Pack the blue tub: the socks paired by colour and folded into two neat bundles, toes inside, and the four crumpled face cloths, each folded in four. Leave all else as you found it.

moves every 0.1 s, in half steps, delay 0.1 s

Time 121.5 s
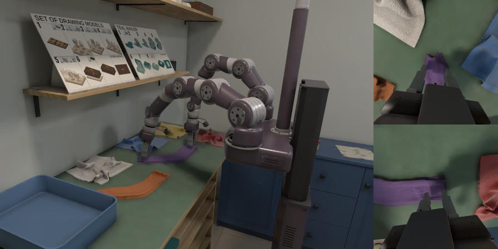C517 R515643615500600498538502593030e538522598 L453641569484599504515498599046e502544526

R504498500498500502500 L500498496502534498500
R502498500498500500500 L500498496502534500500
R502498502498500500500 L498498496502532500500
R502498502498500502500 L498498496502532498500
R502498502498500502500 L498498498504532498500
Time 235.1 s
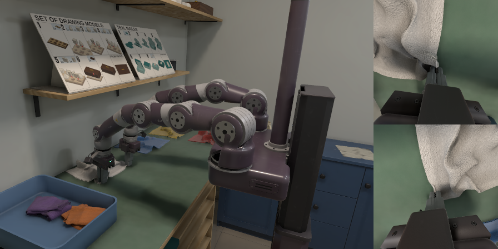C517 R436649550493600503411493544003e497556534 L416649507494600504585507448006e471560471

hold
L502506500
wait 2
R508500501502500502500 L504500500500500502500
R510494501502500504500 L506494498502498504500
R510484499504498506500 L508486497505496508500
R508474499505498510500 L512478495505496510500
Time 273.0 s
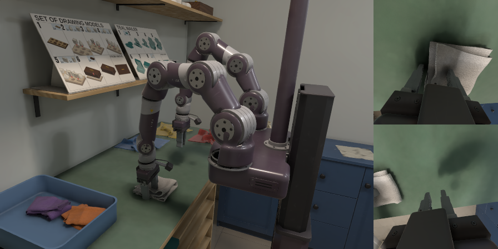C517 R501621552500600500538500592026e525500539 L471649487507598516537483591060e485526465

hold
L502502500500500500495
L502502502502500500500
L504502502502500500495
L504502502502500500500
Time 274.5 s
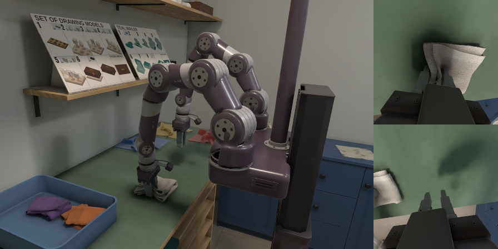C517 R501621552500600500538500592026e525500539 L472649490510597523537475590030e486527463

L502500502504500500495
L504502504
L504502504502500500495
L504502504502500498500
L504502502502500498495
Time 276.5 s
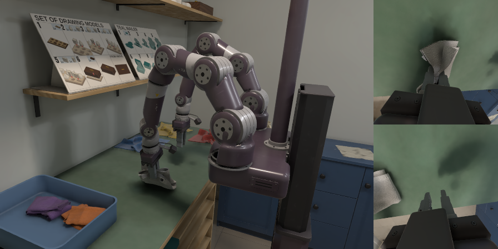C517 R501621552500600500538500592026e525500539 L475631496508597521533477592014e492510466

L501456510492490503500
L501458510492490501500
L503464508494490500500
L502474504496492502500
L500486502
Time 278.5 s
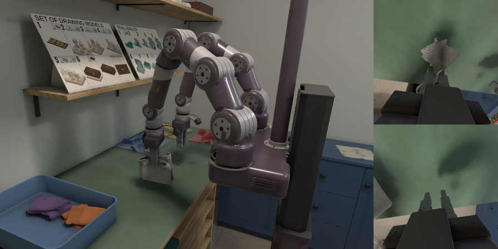C517 R501621552500600500538500592026e525500539 L475619499503599515524484596013e497501466

hold
hold
hold
L498490494500492500500
L493482488500484500500
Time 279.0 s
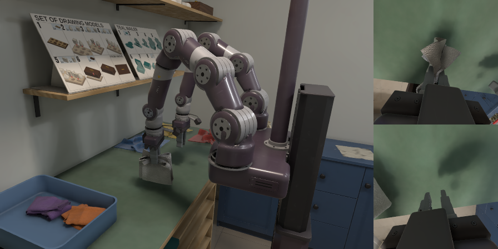C517 R501621552500600500538500592026e525500539 L475619499503599515524484596013e497501466

L487474483502476500500
L481468481504468500500
L478466477502464500500
L476468478502464500500
L474470478502466500500
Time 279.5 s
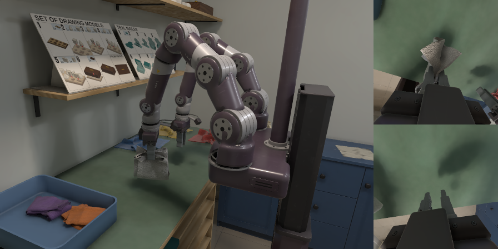C517 R501621552500600500538500592026e525500539 L469611494499598518497482598013e498495459

L474472478502466500500
L474476476502466500500
L472478476502466502500
L470480474504464504500
L468484474504464504500
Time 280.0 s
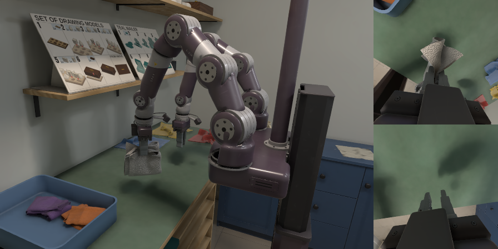C517 R501621552500600500538500592026e525500539 L462604488493598519466480592013e499491453

L466484474504466504500
L464484474504466506500
L464486474505466508500
L464486473505466508500
L462488473506466506500
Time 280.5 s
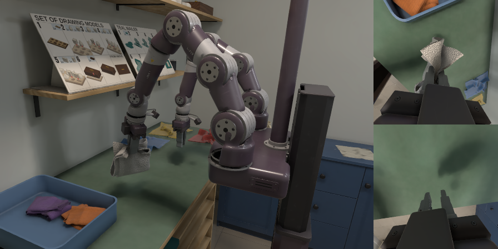C517 R501621552500600500538500592026e525500539 L451601481482596519440474575013e499489449

L458488471506466506500
L456490471504466506500
L456490471505466508500
L454492469505466508500
L454494471504468506500
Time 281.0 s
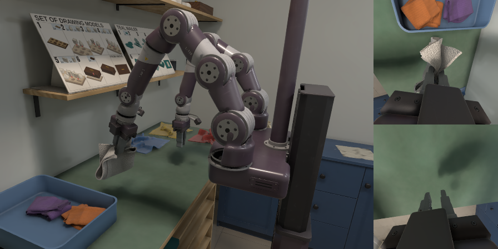C517 R501621552500600500538500592026e525500539 L439598473471594517421467551013e496490445

L462496477504474506500
L473498482502480506500
L487498489
L498496496500496500500
hold
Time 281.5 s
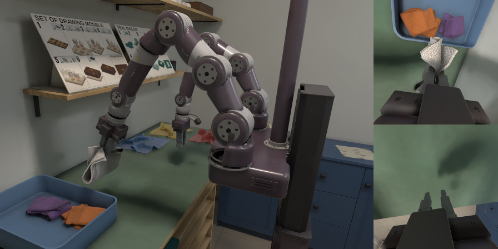C517 R500621552500600500538500592026e525500539 L431598469465593513414463536013e493491444

hold
hold
hold
hold
R502498500 L502498500502498502500
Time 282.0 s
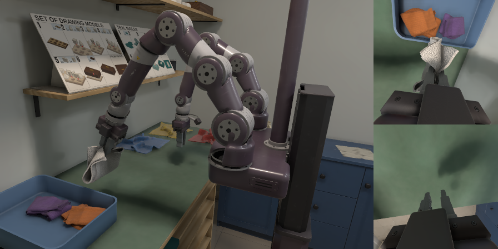C517 R501621552500600500538500592026e525500539 L431597469466593513414463536013e493491445

B500503500
B500512500
L502500496 B500525500
B500538500
B500548500
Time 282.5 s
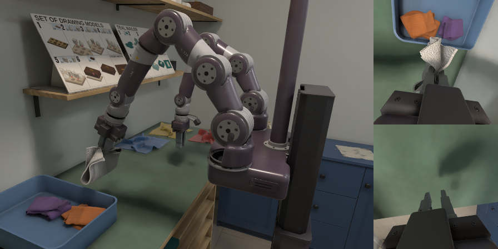C517 R498622546500600499538500592026e521500530 L429597463465593513414462535013e489491435

B500556500
B499561500
L502496500500500500500 B499562500
L504496500 B500559500
B500554500
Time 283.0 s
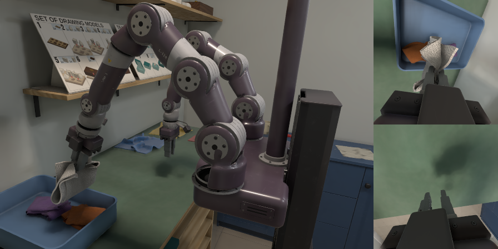C517 R486621515500600500538500592026e509500500 L417598432465593514414463535013e478491405

B500546499
B500536499
B500524500
B500511501
hold
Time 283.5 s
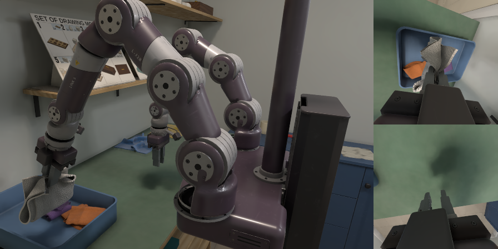C517 R478621496500600501538499592026e503500484 L409598413465593514414463535013e472491389

hold
hold
hold
hold
hold
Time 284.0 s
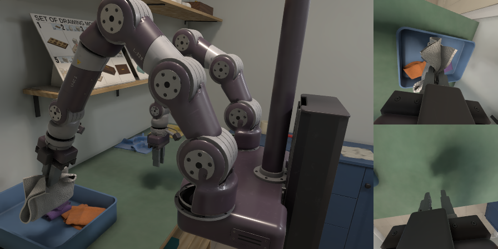C517 R479621497500600500538500592026e503500484 L409598414465593513414463535013e472491389

hold
hold
hold
hold
hold
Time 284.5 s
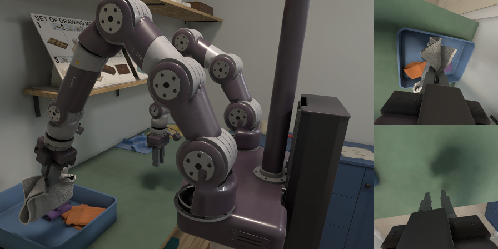C517 R479621497500600500538500592026e503500484 L409598414465593513414463535013e472491389

L488502505502500502500
L471508512502500504500
L453516521503498508500
L442520528505498510500
L438522529505500510500
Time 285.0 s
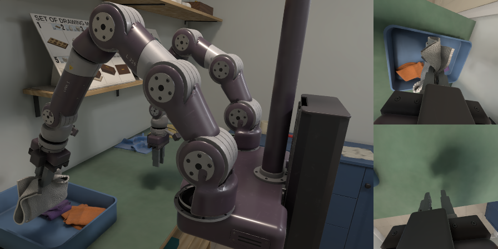C517 R479621497500600500538500592026e503500484 L400601418462591515416459534013e465497392

L440524526505500512500
L442526524505500512500
L444526524505500512500
L445528522505500512500
L443530522505500510500
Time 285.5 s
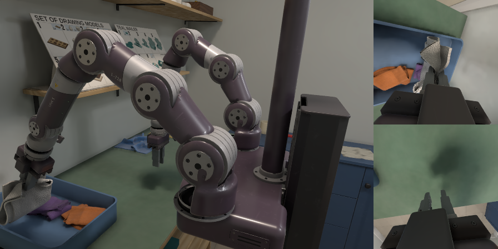C517 R479621497500600500538500592026e503500484 L384609425454587518419451533013e455509396

L442530524505500510500
L442534524505500510500
L447536522505500510500
L457536517505500510500
L473536510
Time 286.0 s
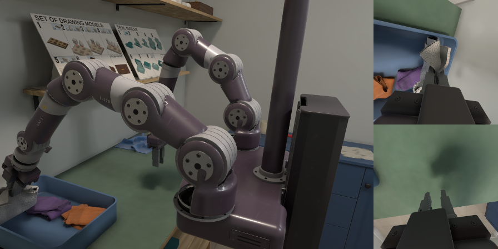C517 R479621497500600500538500592026e503500484 L369620431449584521423445532013e447526399

L488536503502500506500
L506536498
L520536493
L525536490
L527534488500500502500
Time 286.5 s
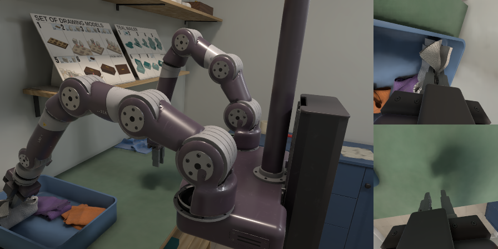C517 R479621497500600500538500592026e503500484 L370630431447582521424443531013e445532400

L529536488
L529534488
L529532488
L527530488
L525528488
